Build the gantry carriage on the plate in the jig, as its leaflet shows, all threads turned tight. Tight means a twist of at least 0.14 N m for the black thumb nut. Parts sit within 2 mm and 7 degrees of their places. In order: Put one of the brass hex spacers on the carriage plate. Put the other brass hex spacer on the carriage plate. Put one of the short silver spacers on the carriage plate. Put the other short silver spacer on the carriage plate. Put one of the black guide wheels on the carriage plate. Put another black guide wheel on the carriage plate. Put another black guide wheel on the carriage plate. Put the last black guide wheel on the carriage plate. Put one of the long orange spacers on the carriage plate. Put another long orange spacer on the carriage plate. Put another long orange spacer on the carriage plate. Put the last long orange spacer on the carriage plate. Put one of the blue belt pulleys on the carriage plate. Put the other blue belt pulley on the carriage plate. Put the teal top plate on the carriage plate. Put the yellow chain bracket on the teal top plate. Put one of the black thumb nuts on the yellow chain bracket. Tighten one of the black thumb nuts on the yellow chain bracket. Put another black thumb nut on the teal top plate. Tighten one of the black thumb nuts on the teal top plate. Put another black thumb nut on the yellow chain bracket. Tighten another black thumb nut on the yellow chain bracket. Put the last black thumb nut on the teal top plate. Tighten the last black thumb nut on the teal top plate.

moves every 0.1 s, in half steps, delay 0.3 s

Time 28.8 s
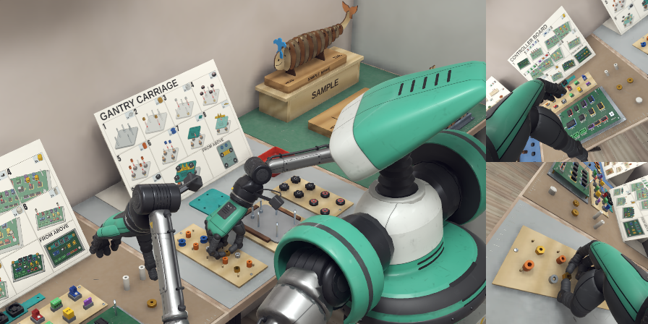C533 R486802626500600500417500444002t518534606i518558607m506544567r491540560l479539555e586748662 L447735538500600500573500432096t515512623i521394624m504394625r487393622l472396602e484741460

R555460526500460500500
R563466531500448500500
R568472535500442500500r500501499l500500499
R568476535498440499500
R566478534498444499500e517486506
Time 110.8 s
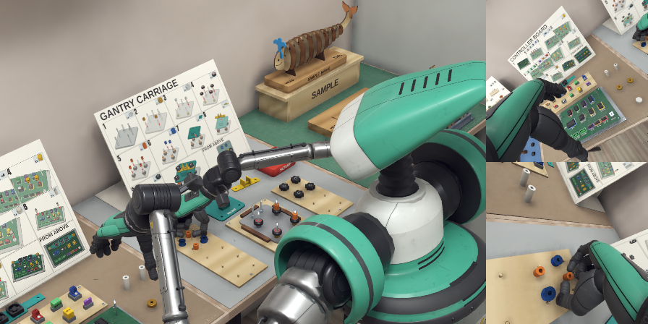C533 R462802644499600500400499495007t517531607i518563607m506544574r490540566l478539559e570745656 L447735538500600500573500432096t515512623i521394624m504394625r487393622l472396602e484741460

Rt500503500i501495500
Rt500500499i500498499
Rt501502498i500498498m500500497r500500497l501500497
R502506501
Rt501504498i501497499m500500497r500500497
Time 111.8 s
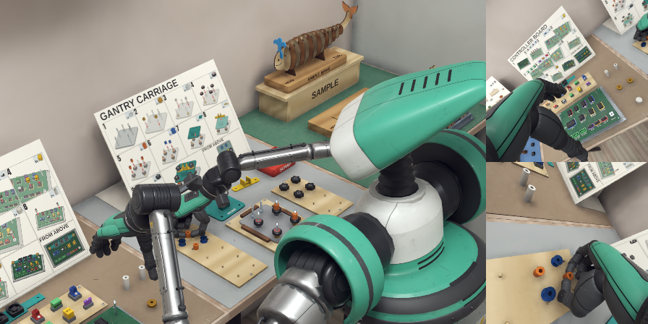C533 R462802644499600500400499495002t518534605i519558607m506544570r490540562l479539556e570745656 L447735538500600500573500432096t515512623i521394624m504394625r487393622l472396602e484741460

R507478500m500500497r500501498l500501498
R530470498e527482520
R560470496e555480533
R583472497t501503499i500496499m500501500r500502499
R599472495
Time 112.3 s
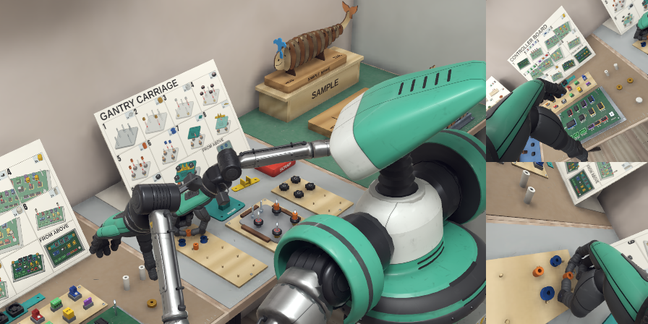C533 R463800644499600500400499495002t518534606i519558607m506544566r490540558l479540553e571744657 L447735539500600500573500432096t515512623i521394624m504394625r487393622l472396602e484741460

R604472494
R604476494
R604478494
R604478494
R595480493e590476501
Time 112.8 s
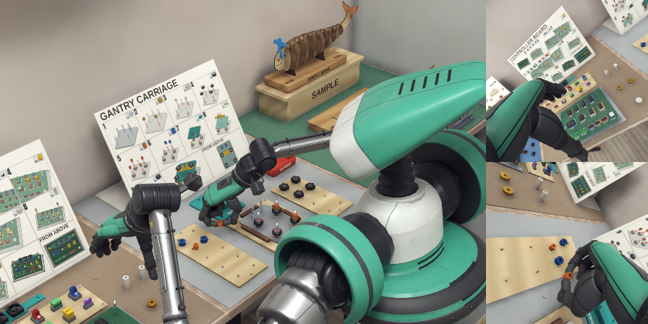C533 R485792643499600501400499495002t518534606i518557608m506545565r490543557l478541552e592740666 L447735539500600500573500432096t515512623i521394624m504394625r487393622l472396602e484741460

R583486494
R562494497
R542500498
R520502499
hold
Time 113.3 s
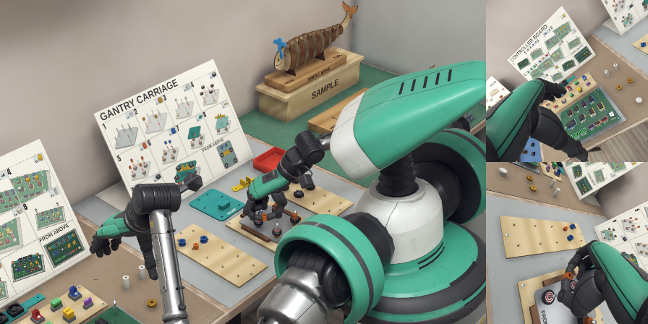C533 R511787641499600501400499495002t518534606i518557608m506545565r490543557l478541552e617735667 L447735539500600500573500432096t515512623i521394624m504394625r487393622l472396602e484741460

R500500500
hold
hold
R500504500
R502512501
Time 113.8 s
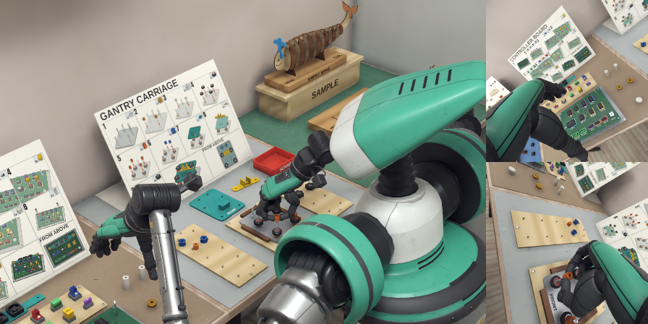C533 R517787641499600501400499495002t518534606i518557608m506545565r490543557l478541552e622734666 L447735539500600500573500432096t515512623i521394624m504394625r487393622l472396602e484741460

R502524501500502500500
R500530500
R500530500
R500524500t500502499
R501514498t500501500i500499500
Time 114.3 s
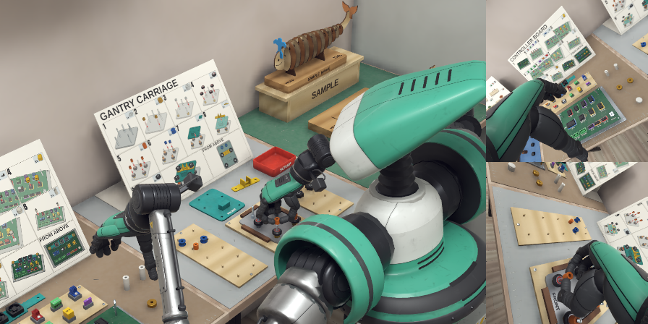C533 R517791641499600500400499495002t518534606i518557608m506545565r490543557l478541552e622735666 L447735539500600500573500432096t515512623i521394624m504394625r487393622l472396602e484741460

Rt500499500i500501500
Ri500502500
R500500500t500498500i500502500
Rt500497501i499502500
Rt500494502i499506500m500500501r500499501l500500501
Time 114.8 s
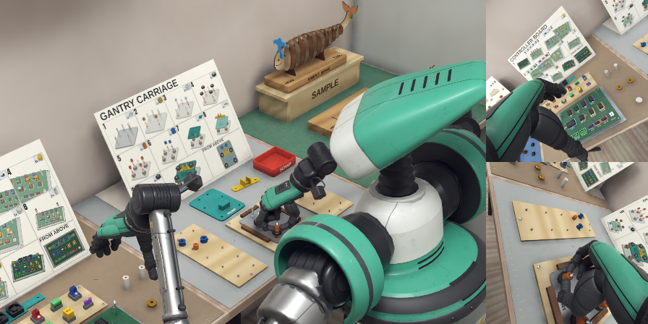C533 R517795641499600501400499495004t518533606i518558608m506545565r490543557l478541552e622737666 L447735539500600500573500432096t515512623i521394624m504394625r487393622l472396602e484741460

Rt500496500m500499505r500498503
Rt500498499m500499507r500498504l500499505
Rm500499507r500497504
Rr500499505
Rl500500502
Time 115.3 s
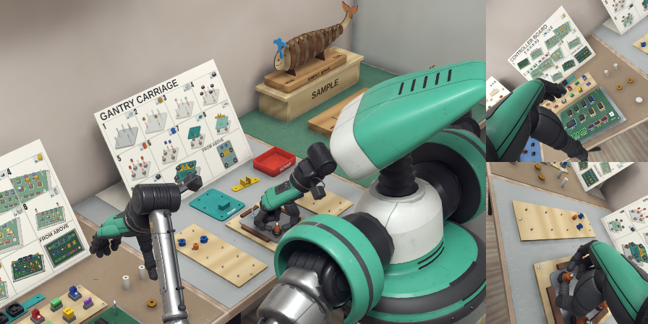C533 R517795641499600501400499495012t518528607i517565608m506544568r490541559l478541553e622737666 L447735539500600500573500432096t515512623i521394624m504394625r487393622l472396602e484741460

Rm500500501r500501503
Rm500500501l501500501
Rl501499502
R500496500l501500501
R500482500l500500501
R496466499
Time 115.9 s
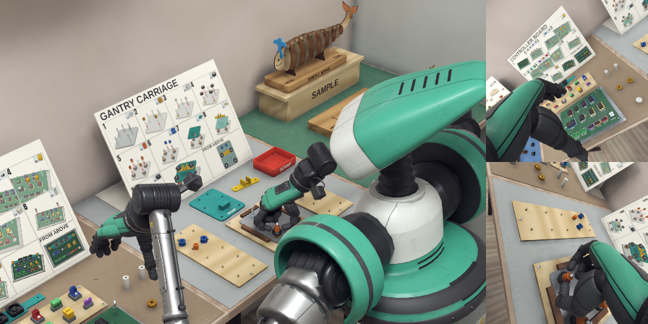C533 R517795641499600501400499495012t518528606i517566608m506543574r490540565l479540558e622737666 L447735539500600500573500432096t515512623i521394624m504394625r487393622l472396602e484741460

R477460495500508500500
R454464489500518500500
R436482489500536500500e422504509
R429500487501552498500
R428508486501560498500
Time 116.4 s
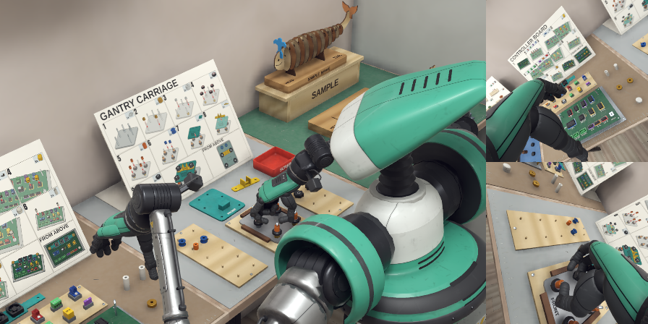C533 R513789640499600500400499500012t518528606i517566608m506543574r490540566l479539560e620736667 L447735539500600500573500432096t515512623i521394624m504394625r487393622l472396602e484741460

R428510486502560501500
R428512486502560501500
R429514485502562501500
R427514484502562501500e388516456
R428516486502560501500e391510448
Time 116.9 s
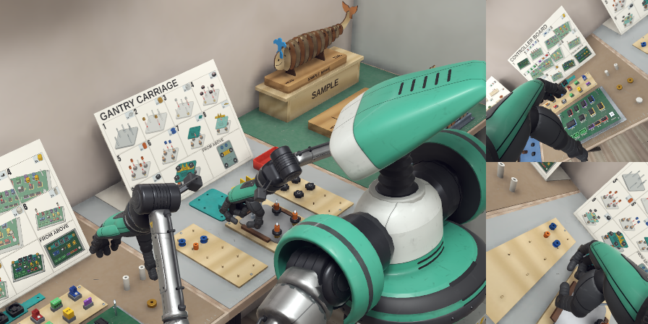C533 R494789637500600500412500547012t518528606i517566608m506543574r490540566l479539560e595740666 L447735539500600500573500432096t515512623i521394624m504394625r487393622l472396602e484741460

R429514487502556501500
R437514487500546500500
R450512489500528500500
R467510493502512501500
R485506497502504501500
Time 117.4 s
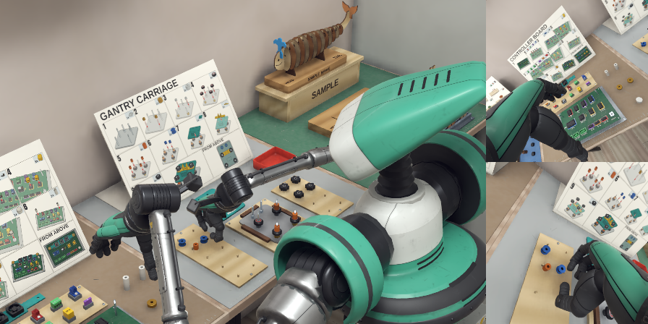C533 R475793633500600500449500586012t518528606i517566608m506543574r490540566l479539560e566744654 L447735539500600500573500432096t515512623i521394624m504394625r487393622l472396602e484741460

R496502499
R500500500
hold
hold
R500510500
R502520501
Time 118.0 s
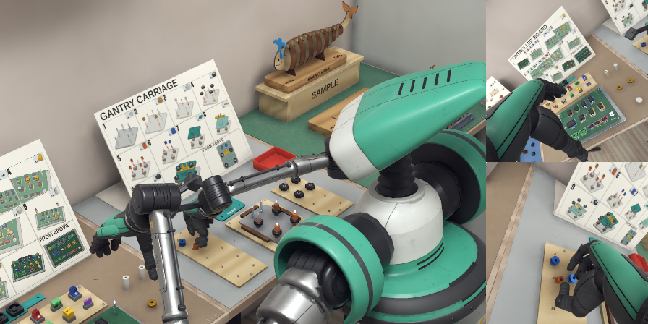C533 R469795632500600500457500590012t518528606i517566608m506543574r490540566l479539560e557745646 L447735539500600500573500432096t515512623i521394624m504394625r487393622l472396602e484741460

R503528499
R500530500
R498524499
R500518500
hold
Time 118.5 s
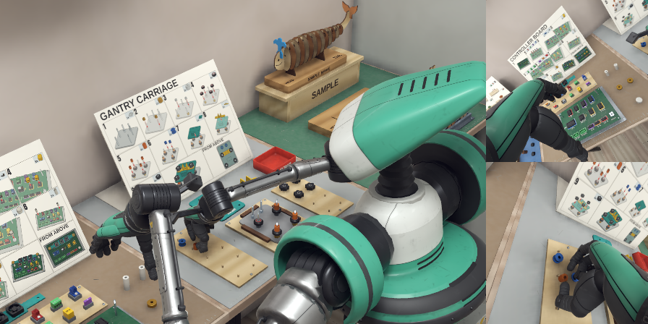C533 R469800632500600500457500590012t518528606i517566608m506543574r490540566l479539560e557747646 L447735539500600500573500432096t515512623i521394624m504394625r487393622l472396602e484741460

Ri500501500
Rt500503500i500498500
Rt500505500i500496500
Ri500496501
Ri500496501
Rt500502500i501496501
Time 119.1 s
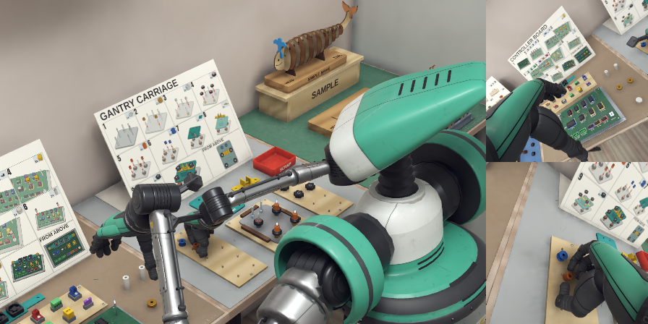C533 R469802632500600500457500590011t518528606i518565607m506543574r490540566l479539560e557749645 L447735538500600500573500432096t515512623i521394624m504394625r487393622l472396602e484741460

Ri501496500
Rt500502500i501496500
R501504498t500503500i500496500
Rt500499500i499500500
Rt500501499i500498499m500500498r500500499l500500498
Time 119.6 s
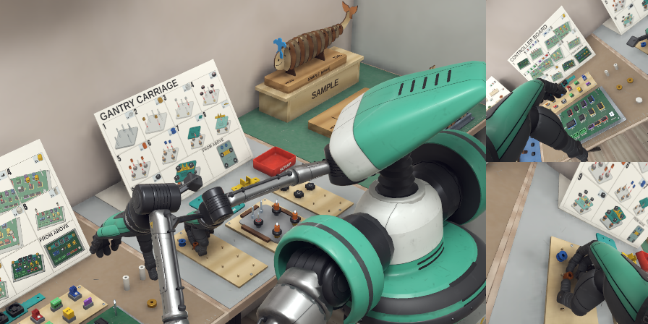C533 R469802632500600501457499590003t518533606i519560607m506543574r490540566l479539560e557749645 L447735539500600500573500432096t515512623i521394624m504394625r487393622l472396602e484741460

Rt500502498m500500497r500500497
Rt501503498i501497499m500500497l501500497
Rm500500497r500500497
Rt500502499m500500497r500500497l501501498
Rt500502500m500500497l500500498
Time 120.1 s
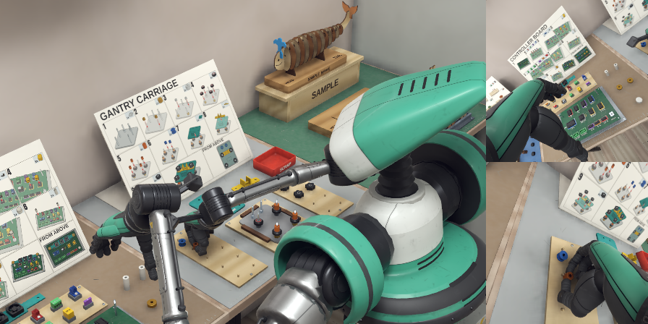C533 R468802632500600501457499590002t517534606i518558607m506543572r491540564l479539558e557749645 L447735538500600500573500432096t515512623i521394624m504394625r487393622l472396602e484741460

R501502498m500500497r499500497l500500498
R501490498m500500497l500500498
R504478501500498500500e502484508
R520466510500486500500t500503499i500496499m500501498r500501499l500501498
R539462521500472500500
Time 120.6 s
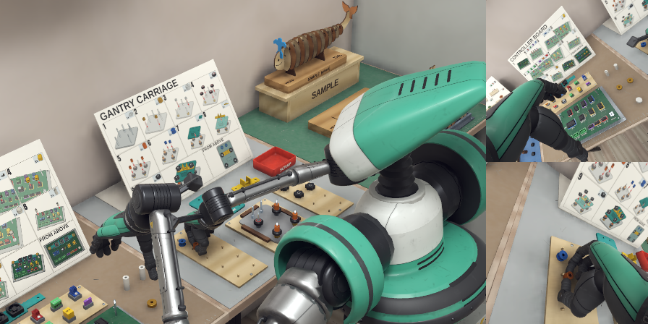C533 R469802632500600501457499590002t518534606i519558607m506543567r490540560l479540555e557749645 L447735539500600500573500432096t515512623i521394624m504394625r487393622l472396602e484741460

R551468528498456499500
R554474528498444499500t500504499r500501499
R552480527500438500500
R550482526500438500500e594476547
R552484527498438499500
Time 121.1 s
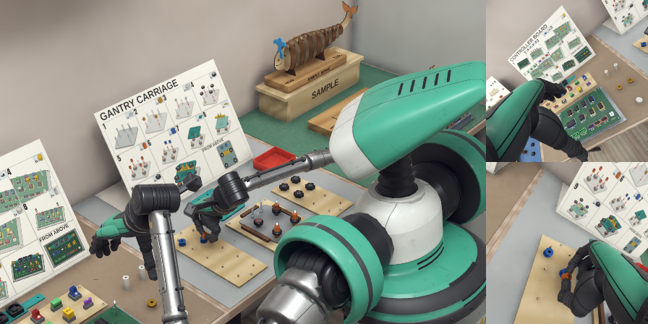C533 R476795635500600501440500580002t518534606i518557607m506544564r490541558l478541552e567745654 L447735538500600500573500432096t515512623i521394624m504394625r487393622l472396602e484741460

R554484528498438499500
R554486528498438499500
R552486527498438499500
R551486528500440500500
R551488528499446502500
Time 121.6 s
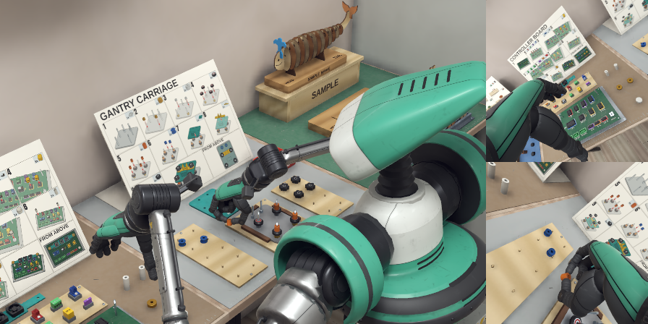C533 R490790643500600501406500534002t517535606i518558608m506544564r490541558l478541552e593740666 L447735538500600500573500432096t515512623i521394624m504394625r487393622l472396602e484741460

R544496524498464499500
R534502517498482499500
R518504509
hold
R500500500
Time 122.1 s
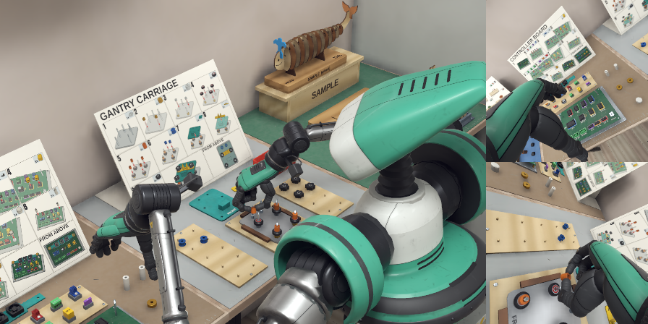C533 R503787650499600501401499485002t517535606i518558608m506544564r490541558l478541552e611736668 L447735539500600500573500432096t515512623i521394624m504394625r487393622l472396602e484741460

hold
R500498500
R500492500e499490502
R498488496
R486494481
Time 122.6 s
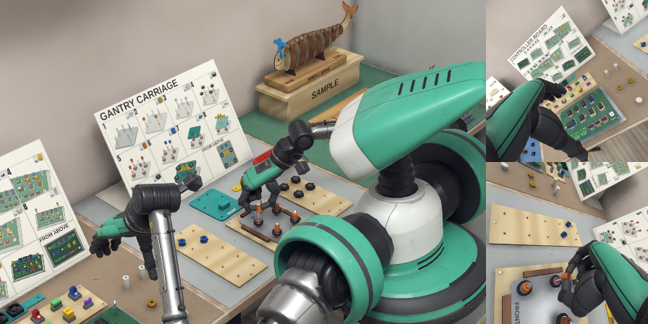C533 R506787651499600501402499483002t517535606i518558608m506544564r490541558l478541552e613736668 L447735539500600500573500432096t515512623i521394624m504394625r487393622l472396602e484741460

R470508461
R457522446
R449530436
R447534432
R448536433e431518489
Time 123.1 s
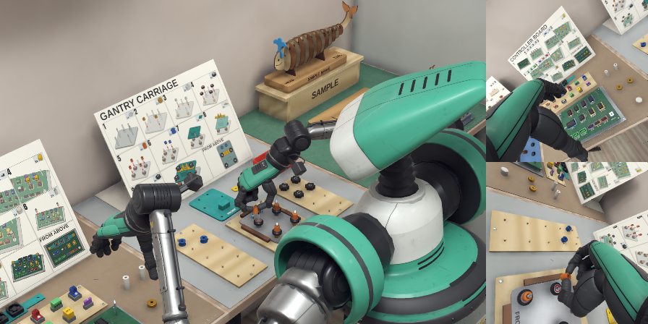C533 R503786647499600500402499483002t517535606i518558608m506544564r490541558l478541552e609735668 L447735539500600500573500432096t515512623i521394624m504394625r487393622l472396602e484741460

R456536440
R465534455
R481532474
R494526491t501503499r500501500
R499516497t500501500i500499500
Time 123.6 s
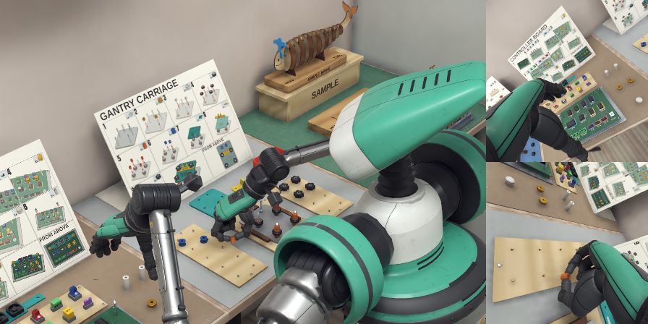C533 R489796630500600500402500483002t517535606i518558608m506544564r490541558l478541552e591741666 L447735539500600500573500432096t515512623i521394624m504394625r487393622l472396602e484741460

Rt500499500i500501500r500499500
Rt500499500i500502500r500499500
Rt500498500i500502500
R501500503t500497500i500502500
Rt500494501i499506500m500500502r500500501l500500501
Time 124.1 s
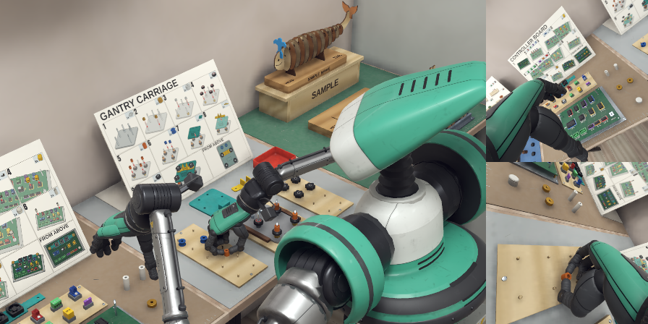C533 R486801626499600500402499483003t517534606i518558608m506544564r490542558l478541552e587744664 L447735538500600500573500432096t515512623i521394624m504394625r487393622l472396602e484741460

Rt500496500m500499505r500500502
Ri499504500m500499507r500501504l500498505
Rm500500506r500500504
Rm500500504r500500504l500500503
Rm500500503l501500502
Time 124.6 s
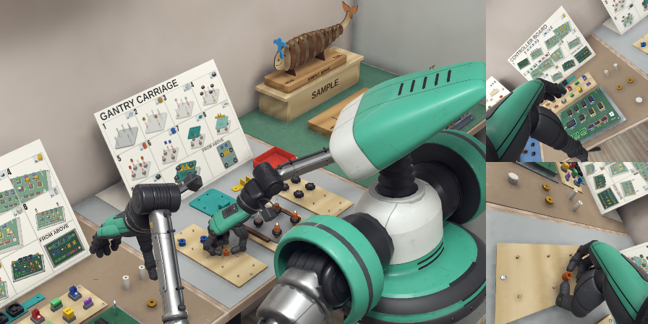C533 R486802626499600500402499483011t517528607i518564608m506544567r490541559l478541553e588744664 L447735539500600500573500432096t515512623i521394624m504394625r487393622l472396602e484741460

Rr500500502
Rr500500502l500500502
hold
Rr500499501l500500501
R501504498
R499506497t500503500i500497500r500499501
Rt500505500i500495500
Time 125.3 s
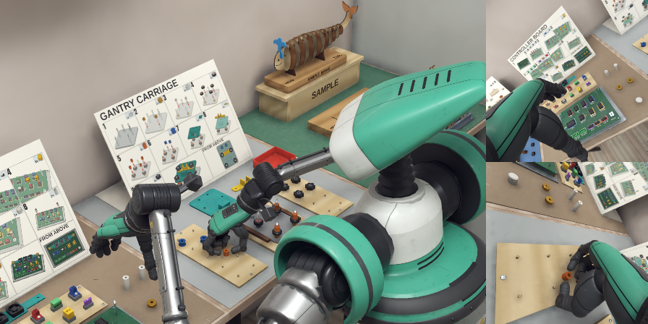C533 R486802626499600500402499483012t517528606i517566608m506543574r490541565l478539559e588744664 L447735539500600500573500432096t515512623i521394624m504394625r487393622l472396602e484741460

R500504500
Ri500496500
Rt500502500i500496500
Ri500496500
Rt500502500i500496501
